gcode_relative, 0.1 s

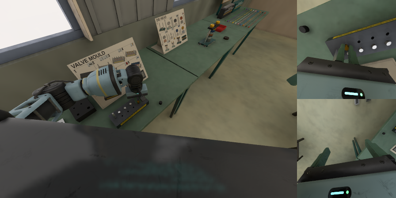R 344 -392 402, 0 0 -100, 0 100 0, 110. L 454 109 63, -1 0 -100, -34 94 0, 12. Base. Head 6 55. Camera 128 8 574, 56 6 -82, 11 -99 0

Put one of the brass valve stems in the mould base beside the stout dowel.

T2 G91 G1 X0.0 Y-0.1 Z-3.4 A0.0 B0.0 C0.0 S0.2
